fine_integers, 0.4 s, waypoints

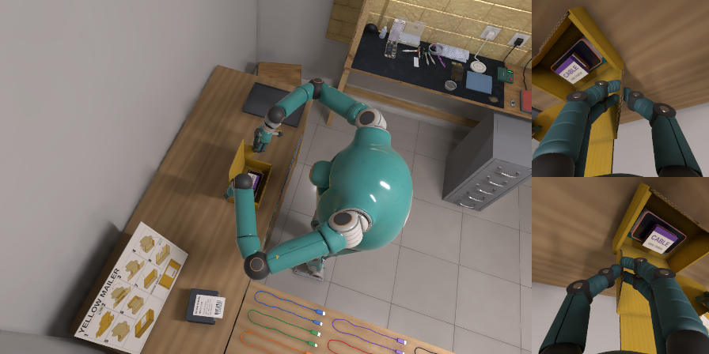R 473 -103 168, 30 19 -93, -51 86 1, 0, tips 0 -6 145, 12 7 146, -12 6 146. L 485 143 163, 28 -20 -94, 59 80 1, 0, tips 0 7 145, 12 -6 146, -12 -7 146. Base. Camera 199 719 1510, 12 -46 -88, -95 -32 4
47304,-10267,16786,-7345,26901,1446,0,0,-558,14485,1152,749,14608,-1152,622,14555,48509,14292,16322,8809,26667,-1450,0,0,722,14477,1151,-568,14552,-1152,-717,14592,0,0,0

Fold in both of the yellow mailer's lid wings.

46941,-8263,16868,-3893,27586,939,0,0,2425,12435,1152,-1551,13308,-1151,-1378,13455,47951,12318,16547,5372,27491,-833,0,0,-2191,12542,1152,1496,13399,-1152,1537,13357,-14,7,-1
